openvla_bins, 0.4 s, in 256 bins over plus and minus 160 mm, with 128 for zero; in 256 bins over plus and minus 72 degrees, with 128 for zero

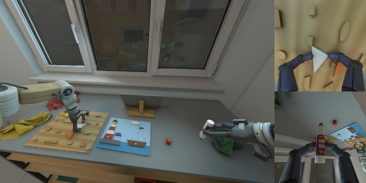R 313 165 404, -34 28 90, -88 25 -41, 19, tips 0 -18 146, 0 18 146. L -383 241 632, 1 85 53, 9 53 -84, 37, tips 0 28 130, 0 -26 130. Base. Head 14 31. Camera 545, 0 -85 -52

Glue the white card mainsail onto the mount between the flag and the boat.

128 128 128 128 128 128 7 128 128 128 128 128 128 152 108 109 128 138 134 44 128 128 128 128 129 128 128 128 128 128 128
